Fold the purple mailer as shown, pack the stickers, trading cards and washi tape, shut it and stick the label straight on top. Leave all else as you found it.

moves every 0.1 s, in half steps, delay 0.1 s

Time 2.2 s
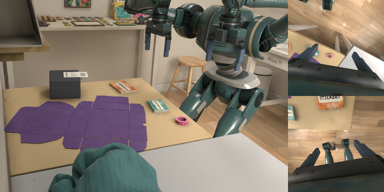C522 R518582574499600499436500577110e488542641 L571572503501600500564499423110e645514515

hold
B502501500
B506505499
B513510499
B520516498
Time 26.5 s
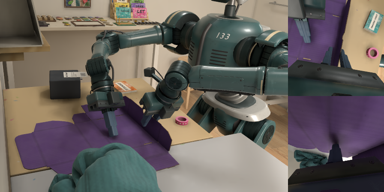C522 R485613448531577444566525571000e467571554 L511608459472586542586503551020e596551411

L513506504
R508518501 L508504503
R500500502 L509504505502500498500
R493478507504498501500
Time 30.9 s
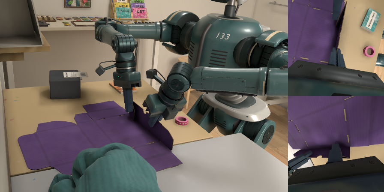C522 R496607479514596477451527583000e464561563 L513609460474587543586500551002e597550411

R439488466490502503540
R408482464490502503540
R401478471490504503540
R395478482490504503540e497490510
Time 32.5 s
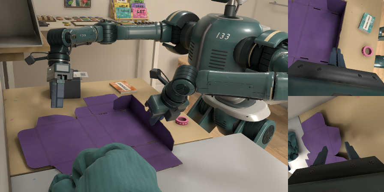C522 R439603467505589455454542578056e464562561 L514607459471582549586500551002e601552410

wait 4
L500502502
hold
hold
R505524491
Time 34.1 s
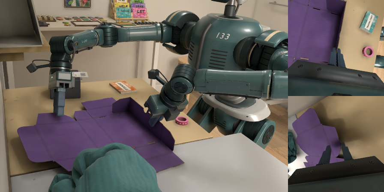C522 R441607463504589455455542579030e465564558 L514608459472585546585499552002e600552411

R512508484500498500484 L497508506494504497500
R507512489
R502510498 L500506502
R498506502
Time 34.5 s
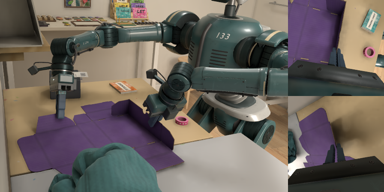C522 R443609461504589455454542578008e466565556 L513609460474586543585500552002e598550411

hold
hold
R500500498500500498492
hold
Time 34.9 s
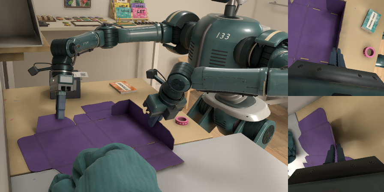C522 R443609461504589455454542578008e466565556 L513609460474586543585500552002e598550411

hold
hold
hold
hold
R498502502500502502500
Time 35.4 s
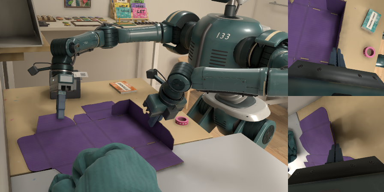C522 R443609461505589454454543578001e466565556 L513609460473586543585501552002e598550411

R501488504495502511500
R505470505491502521500
R515448508486500528500
R526438513482500531500
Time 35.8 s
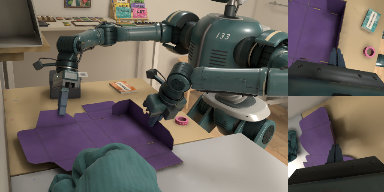C522 R444603462493586449449541575001e464563564 L513609460474586543586500551002e598550411

R539440519480498531500 L501506504
R553446523482494529500 L501506506500498498500
R566456528481492527500 L499506506500496498500
R575470532483494524500 L497506506500494500500
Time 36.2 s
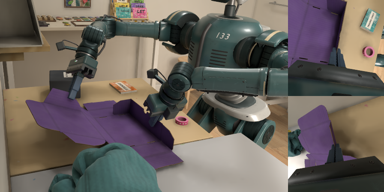C522 R451592467475575438439538570002e462560574 L514609460474586543586500551002e598550411

R575490534486494518500 L497506506500494500500
R569510531491492509500 L497506508500494500500
R558532527e501508526 L495506509
R543544519503494494500e502512514 L493506509500496500500
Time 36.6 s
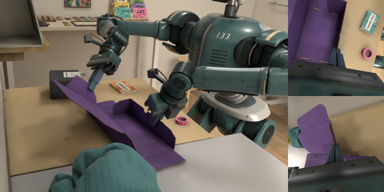C522 R464588474466562430431534564001e462560585 L514609462473586542584499554002e598550411

R503530496508494487500e499502494 L493506509500496500500
R462502471510496483500 L495506509500496500500
R433494452513498478500 L499506510500498500500
R424504447517498476515 L501506510
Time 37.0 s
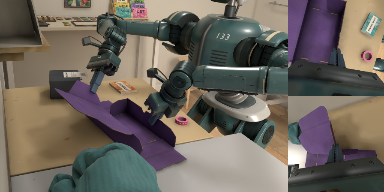C522 R462590473474569432431537563001e462559585 L514609463471586541582501558002e598550411

R443514465512500482500 L499506508502500498500
R467510494505502493517
R480484535
R480468559500500498500
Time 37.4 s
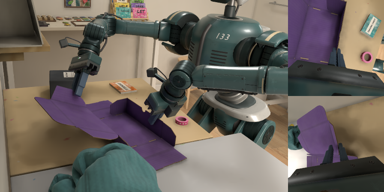C522 R452591468482576437435539565019e462558577 L513609463471586541581500558002e598550411

R484486550500500486500
R489514526502502471482
R491530511503502465500
R491532511503502465500
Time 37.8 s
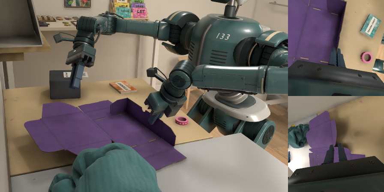C522 R449590477492578438441547566010e463558585 L513609464471586541581500558002e597550411

R491534511503502465500
R491534511503502465500
R492534513505502465500
R492532513503502465500
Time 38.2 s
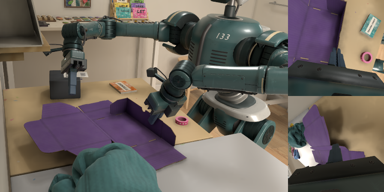C522 R448597480512579440455558568000e462563584 L513609464471586541581500558002e597550411

R491532511503502465500
R493530511503504465500
R495526509503502465500
R495520507504502469500
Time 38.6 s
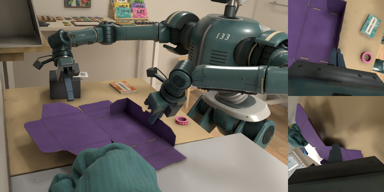C522 R446604482534574442475566570000e463569580 L513609464471586541581500558002e597550411

R496512503504502481500
hold
hold
R500500500500500500500
hold
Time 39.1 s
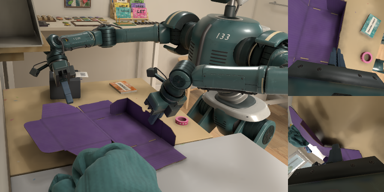C522 R446605483540572443481567572000e463570578 L513609464471586541581500558002e597550411

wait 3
R503526477495490507500
R511546458490480515500
R517542459492480515500
R519518477493486511500
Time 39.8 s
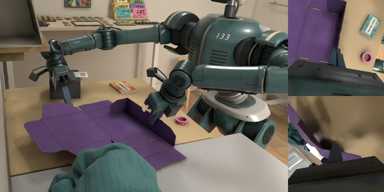C522 R447610478541572444472568567000e463572574 L513609464471586541581500558002e597550411

R527496505494488515500e497490525
R538480525495490521500
R550464528501498522500
R562460514511504521500
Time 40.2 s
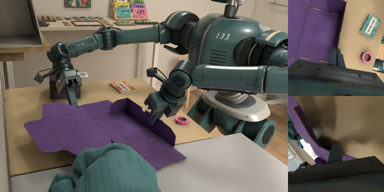C522 R454609479535575444457566561000e463570581 L513609464471586541581500558002e597549411

R565460485513508522500
R560472464513508522500
R548490449513506522500
R531504445513506522500
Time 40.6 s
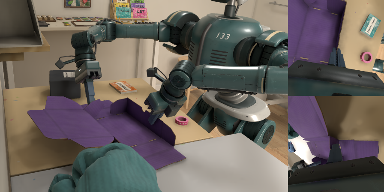C522 R466603477521583449451554568000e462563579 L513609464471586541581500558002e597549411

R515516448513504521500
R502524453516502518500 L500506500500500500500
R495524462518500516500
R493516477518500514532
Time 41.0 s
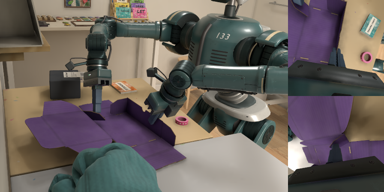C522 R470605466506590457446539575000e464559564 L513609464471586541581500558002e597549411

R505486505522500511500
R516454530525500509500
R516438546525500509500
R505440554525498509500
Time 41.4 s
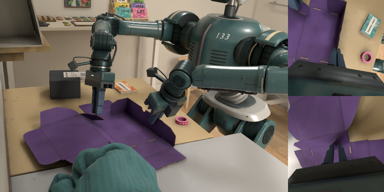C522 R471601467497597474443519580024e466550556 L513609464471586541582500558002e597549411

R487454552527498509500
R475468544525498507500
R481484525517500504500
hold
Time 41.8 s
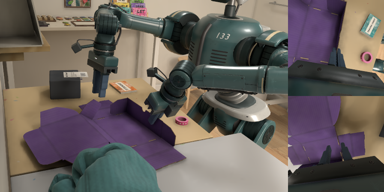C522 R469592477491599492441501581032e467544556 L513609464471586541582500558002e597549411

hold
hold
hold
hold
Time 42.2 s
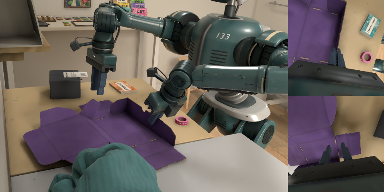C522 R468592478490599493442500581032e467544556 L513609464471586541582500558002e597549411

hold
R500504500
hold
R498502500
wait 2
R494512497505500493492 L502506500498500502500
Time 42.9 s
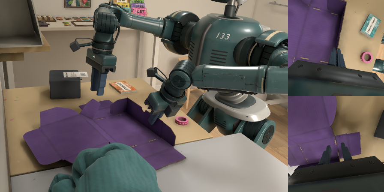C522 R468592478490599493442500581032e467544556 L513609464471586541582500558002e597549411

R489524493510500487500 L502506502
R487530492512500482500 L502506502497500504500
R489530491510500485492 L502506502497500504500
R493532495507500491500 L502506502497500504500
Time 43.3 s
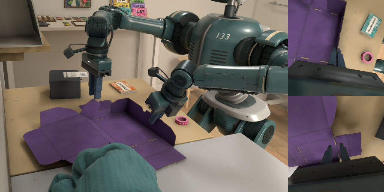C522 R466597476500600500442500581020e468548551 L514609464468586539581505558002e599549411

R498534498504500497493 L502506502497500504500
R500522500
R504508497500500500492
R503500496 L500506500
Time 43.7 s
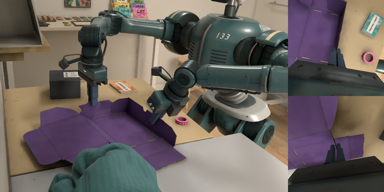C522 R466602476503600502442500581005e469550549 L514609464465586537581508558002e599549411

R499500496
hold
R500500500498500502500
R504502503492500513500
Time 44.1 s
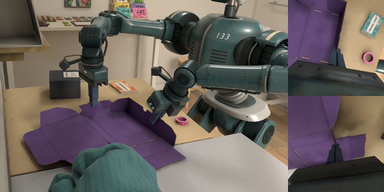C522 R466602475503600502442500581001e468551549 L514609464465586537581508558002e599549411

R511504505485500524500e490484532
R513506508484500528500
R513506508483500526500
R513508510481498527500
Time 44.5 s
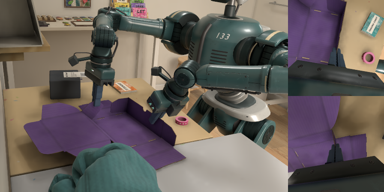C522 R468602476488599492442500582001e467548555 L514609464465586537581508558002e599549411

R513510510481498527500
R513510508483500526500
R513512508485500526500
R511514509483498526500
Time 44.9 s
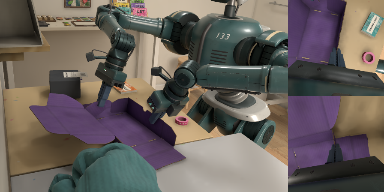C522 R471604478465591476443500582001e465547562 L514609464465586537581508558002e599549411

R511514509483498524500
R511516509485500524500
R511516507485500526500
R509518507485498526500
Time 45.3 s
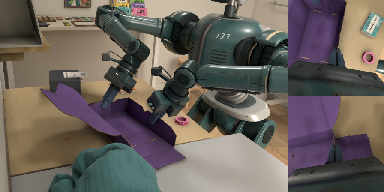C522 R473606479450579464442501582001e465548564 L514609464465586537581508558002e600549411

R509518507487498522500
R507516505494500513500
R504516501
hold
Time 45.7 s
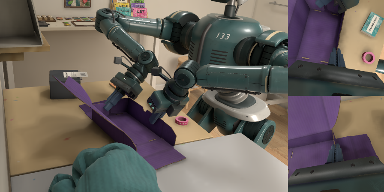C522 R474607480438564455442501582001e464551562 L514609464465586537581508557002e599549411

hold
hold
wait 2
L496502499505500491512
L491496495508500487516
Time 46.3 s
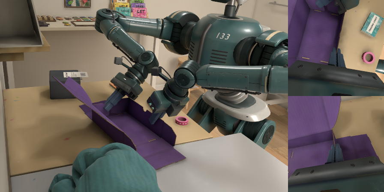C522 R474607480438564455442501582001e464551562 L514609464467586539582505557002e599549411

L498472486507500489500
L515450478501502496489e524480499
L540456466492514503500e546480498
L562480462485526506500
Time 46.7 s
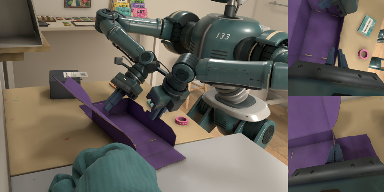C522 R474607480438564455442501582001e464551562 L516602461471587541583501556008e600548411

L571504454483532506500
L566520453483534506500
L548538463483534506500
L525548475483534508500
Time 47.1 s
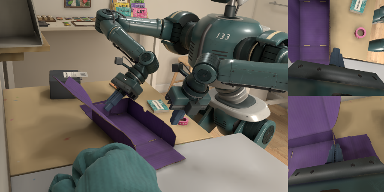C522 R474607480437564455442501582001e465551562 L530604452476590536593512535000e614549411

L490536467485534508500
L460516455487534510500
L440502461487534510500e445494499
L435496480487534510500e434488503
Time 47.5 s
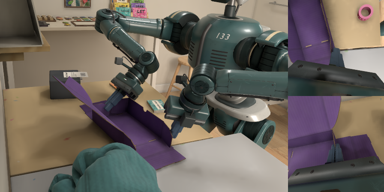C522 R474607480437564455442501582001e465551562 L526610444478592532597521509000e613552410

L434494503487534510500e430490505
L438496522489534509500e431490509
L451498543489536508500e439492510
L465500555489536508500e445498511
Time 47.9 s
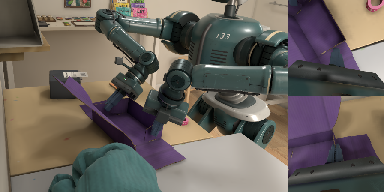C522 R474607480437564455443501582001e465551562 L512609447480594529594526478000e595549412

L483502557489534509500e463496509
L499502553489534509500
L507502541491534507500
L509498525491534507500
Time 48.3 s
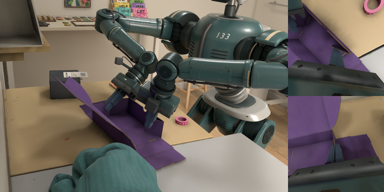C522 R474607480437564455443501582001e465551562 L511609458482595526583529452000e589548413

L498474488494524513500
L485450449496514517500
L487448419498508516500
L493462404500508516500
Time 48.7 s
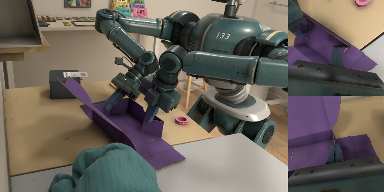C522 R474607480437564455443501582001e465551562 L509601450475594525572535441000e594548412

L498482393500508518500
L498500389498508518500e545516492
L488516393498508518500
L473526401498508518500
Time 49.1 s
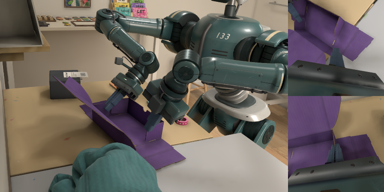C522 R474607480437564455443500582001e465551562 L509599430466590526565543437000e602550410

L452538430498508518500
L437544464498508518500
L440538504496508519500
L458526530496506519500
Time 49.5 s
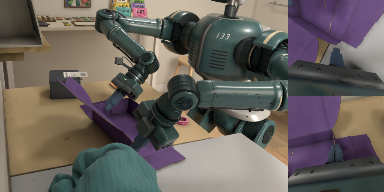C522 R474607480437564455443501582001e465551562 L498608418454585528553551432000e597558411

L497516539492500513500
L535510538487494510500
L548502546e556486495
L542500557496498503500e538486497
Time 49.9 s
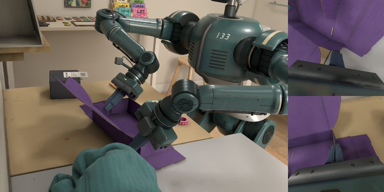C522 R475607480437564455442501582001e465551562 L502610427447582522550550430000e605558410

L519498566e508486501
L498500573
L476500564
L462498549
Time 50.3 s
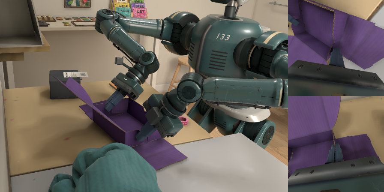C522 R475607480437564455442501581001e465552562 L503609440447582521550550429000e605556410

L454500532
L452502518
L456502506
L469496498
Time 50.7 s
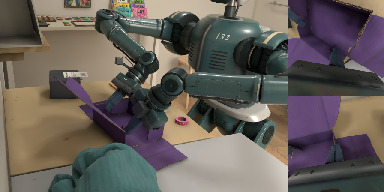C522 R475607480438564455442501581001e465551562 L493609445447582521550550429000e593556411

L510476497506500497500
L552456497509498495500
L576452480511498492500
L579460459511500492500
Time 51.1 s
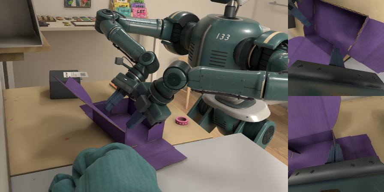C522 R475607480437564455442501582001e465551562 L499603445449583524552552432000e596554411

L576474437511500492500e580500495
R499514504504500497500 L572488422511500492500e579500500
R499514504499500496500 L565504413513498492500
R499514504497500492500 L557518412513498492500
